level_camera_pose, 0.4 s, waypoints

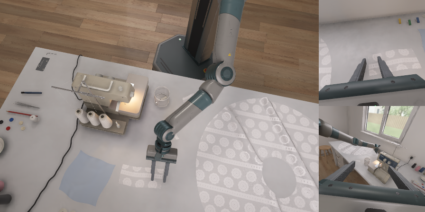R -219 612 880, 40 35 -85, -90 -5 -44, 128. L 14 987 48, -9 75 -65, -99 0 14, 44. Camera 1023, 2 92 38, 100 -2 0
R445653470540535415410495456128 L503747262491575435401500514044

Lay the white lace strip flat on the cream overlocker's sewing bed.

R445653470540534415410495456128 L503747260492574433401500512044
